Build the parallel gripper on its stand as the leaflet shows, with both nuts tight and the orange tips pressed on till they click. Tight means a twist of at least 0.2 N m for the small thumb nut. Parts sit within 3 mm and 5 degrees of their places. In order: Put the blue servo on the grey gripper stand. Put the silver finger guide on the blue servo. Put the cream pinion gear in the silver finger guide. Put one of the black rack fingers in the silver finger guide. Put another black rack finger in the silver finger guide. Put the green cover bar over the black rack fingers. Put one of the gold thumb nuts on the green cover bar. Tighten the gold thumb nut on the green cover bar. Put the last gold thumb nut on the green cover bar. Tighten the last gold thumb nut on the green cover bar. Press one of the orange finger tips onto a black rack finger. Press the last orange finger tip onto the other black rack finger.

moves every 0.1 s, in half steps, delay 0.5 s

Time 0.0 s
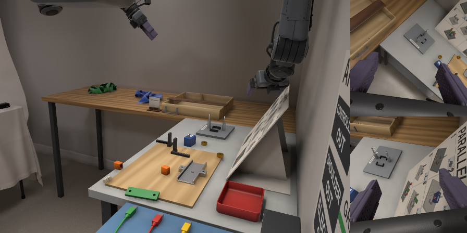C516 R583546498506555583600491499094e574434427 L478502589567574501515488402094e361467580

hold
R492488507
R482468520
R473450534
R465438543
R461432546
R462432544
R467442538
R473454529
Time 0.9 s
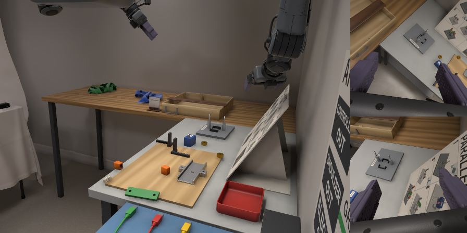C516 R579540502506555583600491498094e574428430 L478502589567574501515488402094e361467580

R482470520
hold
hold
hold
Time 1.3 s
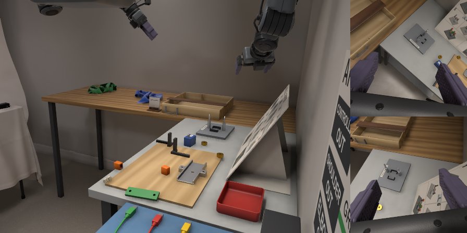C516 R571526512506555583600491498094e572415436 L478502589567574501515488402094e361467580

B500500497
B498500489
B496500478
R501500498 B494500467
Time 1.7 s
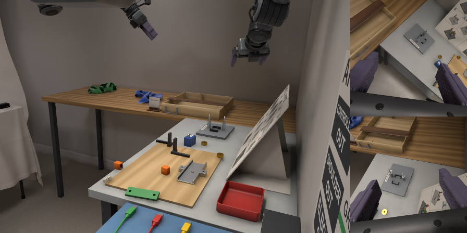C516 R569522514506555583600491499094e571412437 L478502589567574501515488402094e361467580

B493500458
B491500449
B490500440
B489500434
B488500429
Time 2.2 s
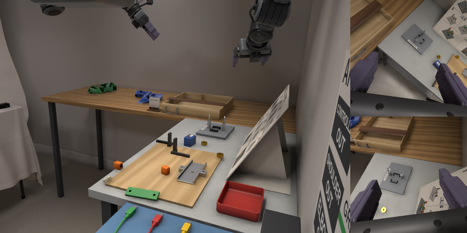C516 R570522507510555583599491494094e568412427 L483502586567574498510488401094e367467583

B487500425
B487500423
B487500422
B487500423
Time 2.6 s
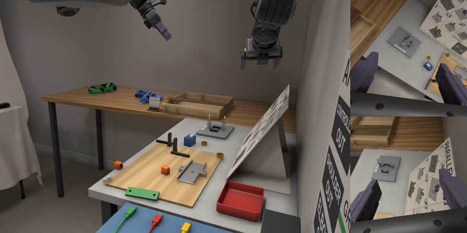C516 R574522475526555580596491475094e557412400 L503502570565574485491488401094e387467588

B487500425
B488500429
B489499435
B491499442
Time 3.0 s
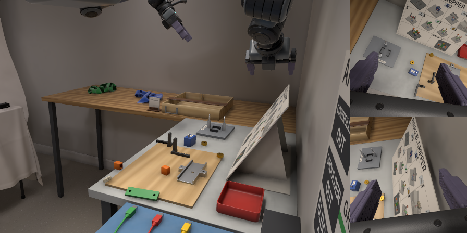C516 R569522437543555571588491453094e535412367 L522502545560574470468488406094e414467590

B492500450
B493500459
B494500469
B496500479
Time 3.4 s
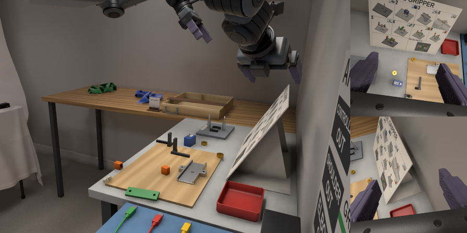C516 R556522403558555560576491435094e508412342 L534502519552574458448488415094e438467587

B499500490
B500499493
B500498485
B499497471
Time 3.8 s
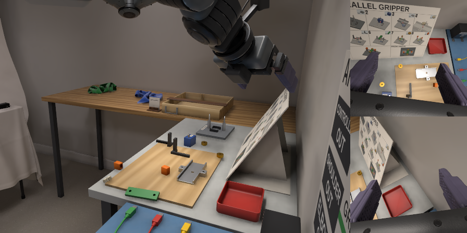C516 R546522385565555553567491426094e490412330 L539502503546574452438488422094e453467582

B499495458
B498494446
B498493437
B498492431
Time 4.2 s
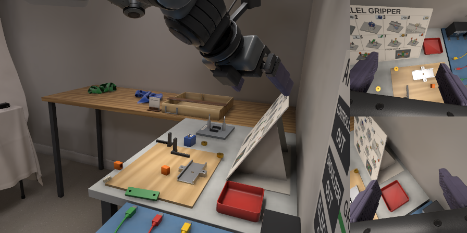C516 R543522379567555550564491423094e485412327 L540502497544574450435488425094e457467580

B498492428
B498492427
B498492430
B498493435
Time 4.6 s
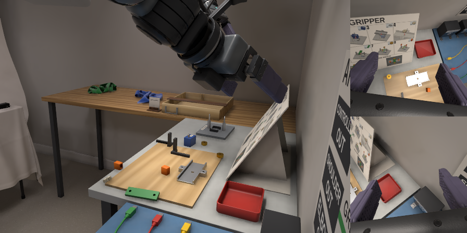C516 R529522358574555538551491414094e465412316 L546502475535574443424488436094e477467570

B498494442
B499495452
B499496465
B500497478
